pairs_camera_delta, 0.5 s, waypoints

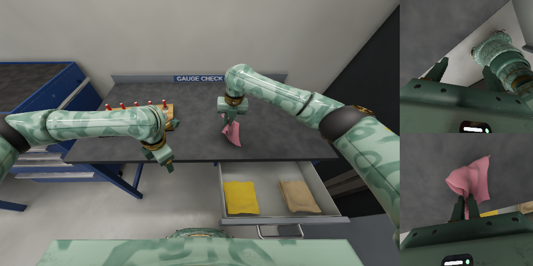R 122 -45 586, 0 61 79, 100 6 -5, 10. L -132 101 489, 0 62 79, 64 61 -48, 80. Base. Head 0 52. Camera 1344, 0 -62 -79

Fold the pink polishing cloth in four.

R: position x=+31 y=-17 z=-40 rotation rx=-0.2 ry=-8.8 rz=-11.0 grip=-4 | L: position x=+0 y=+0 z=+0 | base forward=+0 left=+0 turn_left=+0.0
